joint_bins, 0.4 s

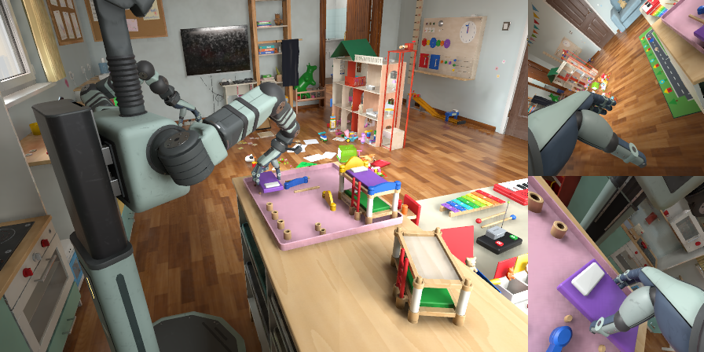R joints 110 -4 30 64 6 -75 -138, 479 -18 44, 0 -1 -100, -90 44 0, 69, tips 13 -1 105, 20 80 106, 5 80 105, -8 34 50. L joints 168 82 45 132 83 -1 -42, 396 349 203, -1 0 -100, -100 0 1, 81, tips 13 10 103, 18 -89 104, 3 -89 105, -11 -90 102. Torso joints 652. Base. Camera -256 -857 572, 59 69 -42, 74 -67 -6

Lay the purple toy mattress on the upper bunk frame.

164 193 149 193 165 165 150 170 128 128 128 128 128 128 128 128 128 128 128 127 128 128 128 128 128 128 128 255 128 128 128 128 128 128 128 128 128 128 128 128 128 128 128 128
